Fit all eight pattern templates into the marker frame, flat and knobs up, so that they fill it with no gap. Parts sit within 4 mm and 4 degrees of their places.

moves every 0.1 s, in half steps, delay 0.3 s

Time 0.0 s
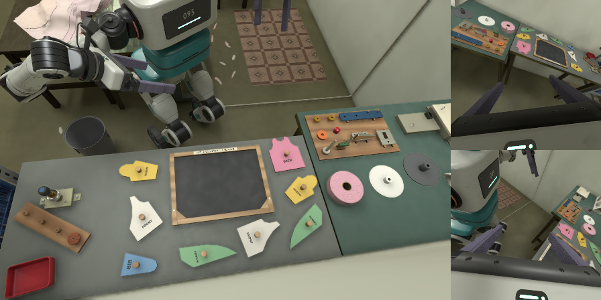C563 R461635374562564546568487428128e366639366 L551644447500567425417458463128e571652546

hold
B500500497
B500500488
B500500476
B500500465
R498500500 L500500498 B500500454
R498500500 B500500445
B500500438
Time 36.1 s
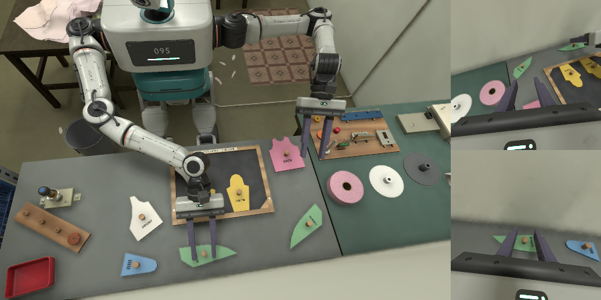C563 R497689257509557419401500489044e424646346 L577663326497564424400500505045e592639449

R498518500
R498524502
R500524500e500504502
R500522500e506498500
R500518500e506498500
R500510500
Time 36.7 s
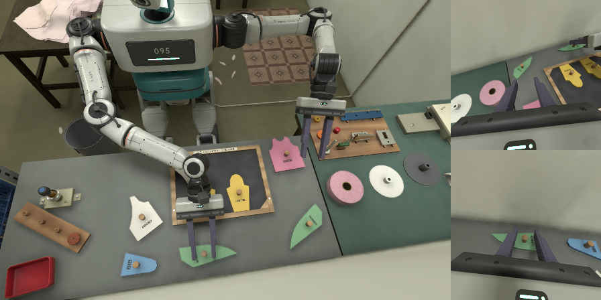C563 R497693258509557419401500489044e424648346 L577663326497564424400500505045e592639449

hold
hold
hold
R500500500500500500460
R500500500500500500460
R500500500500500500460
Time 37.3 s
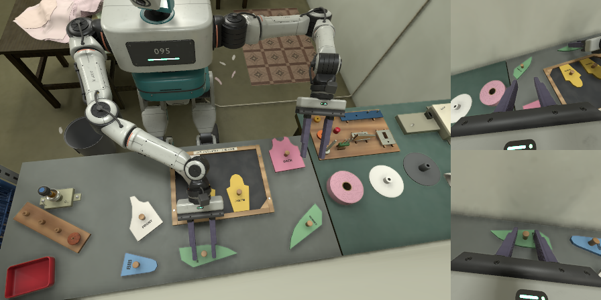C563 R497696258509557419401500489044e424647346 L577663326497564424400500505045e592639449

R500500500500500500470
hold
hold
R500496500
R500488500
R500472502
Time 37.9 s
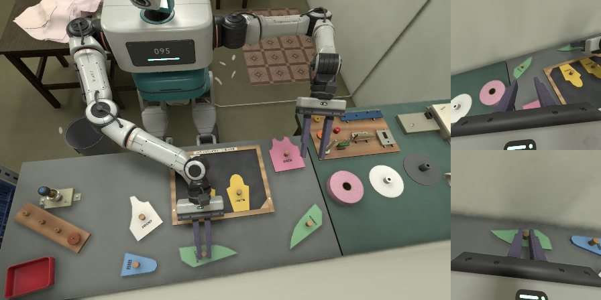C563 R497696258509557419401500489016e424647346 L577663326497564424400500505045e592639449

R504454506500496500500
R513448515500488500500
R524458526500478500500
R533474535500470500500
R540490543500466500500
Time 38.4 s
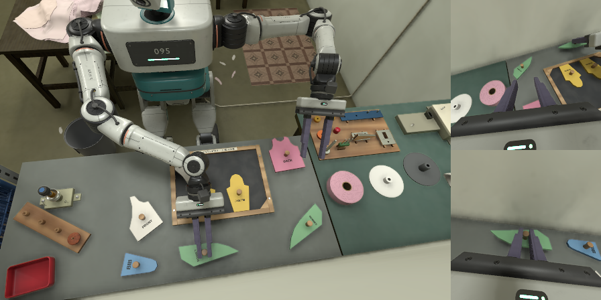C563 R498688259511557419401500486016e423644345 L577663326497564424400500505045e592639449

R542498547500464500500
R542500547500464500500
R542500547500464500500
R542502547500464500500
R540502547502462500500
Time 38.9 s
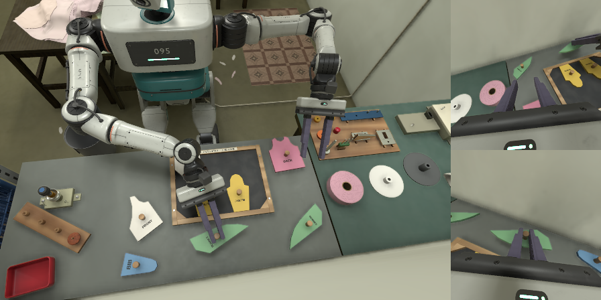C563 R509683271538557427411500454016e411641342 L577663326496564424400500505045e592639449

R540500549502462500500
R540500549500464500500
R542500549500464500500
R542500547500464500500e500492500
R540500547500464500500
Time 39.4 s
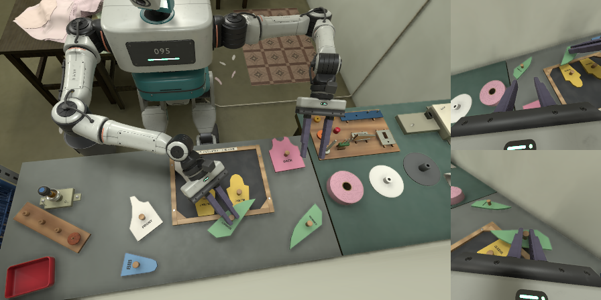C563 R519683284559557443430500428016e407642341 L577663326497564424400500505045e592639449

R540500549500464500500
R540500549500462500500
R540500549500462500500
R540500549500464500500
R538506547500464500500
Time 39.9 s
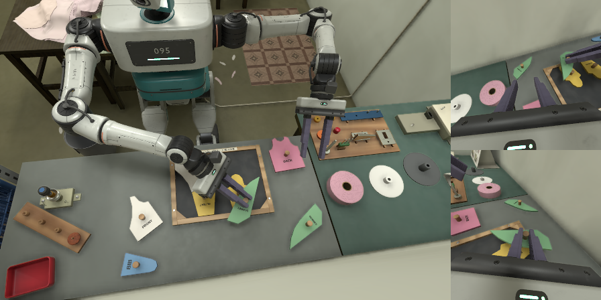C563 R531683299576557469462500407016e408641341 L577663326497564424400500505045e592638449

R534514543500466500500
R527522534500474500500
R516530521498486500500
R507528509498494500500
R500520502
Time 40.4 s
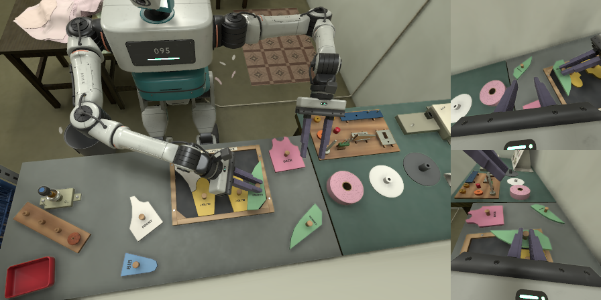C563 R541685310582557493491501400016e415648343 L577663326497564424400500505045e592638449

R500510500
hold
hold
hold
R500502500
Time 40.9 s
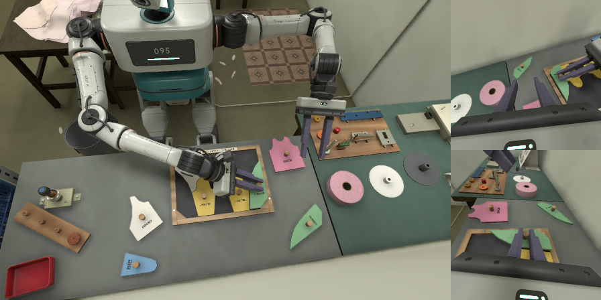C563 R542691312582557496496500400016e418652345 L577663326497564424400500505045e592638449

R498504500500498500500
R498508502
R500508502
R500508500
R500510500
R500510500
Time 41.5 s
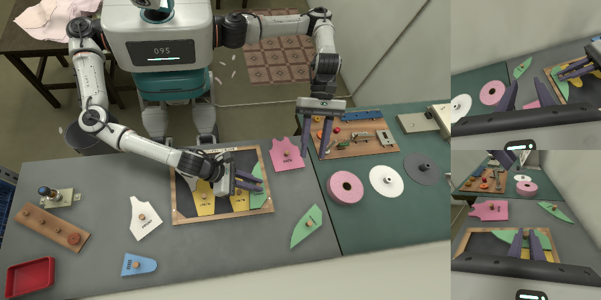C563 R542692312582557497496500400016e418653345 L577663326497564424400500505045e592638449

R500508500
R500506498
R502504498
hold
R500502500
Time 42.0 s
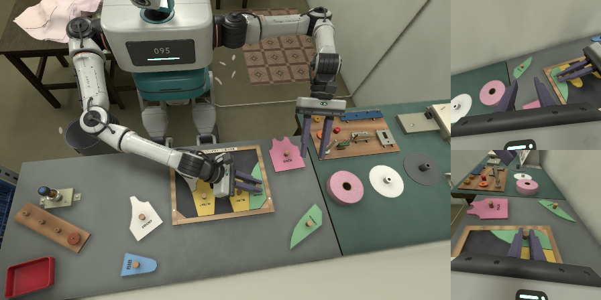C563 R542695312582557497496500400016e418655345 L577663326497564424400500505045e592638449

hold
hold
hold
R500502500500500500529
hold
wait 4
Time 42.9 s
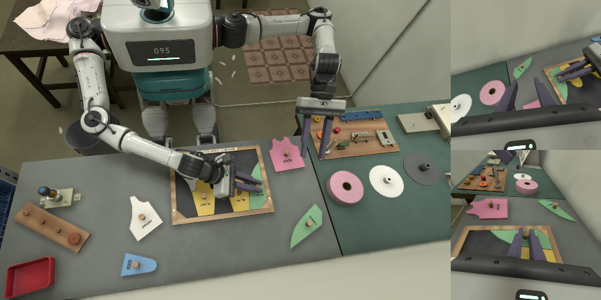C563 R542695312582557497496500400028e418655345 L577663326497564424400500505045e592638449

R500498500
R500492500
R500482500
R494464496500502500500
R485452489500506500500
R466460477500516500500
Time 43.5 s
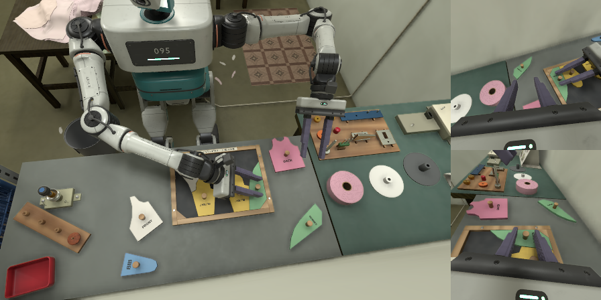C563 R542694312582557497496500400045e418655345 L577663326497564424400500505045e592638449

R447474464500526500500
R432488453500532500500
R426496452500536500500
R426500450500538500500
R426500450502536500500
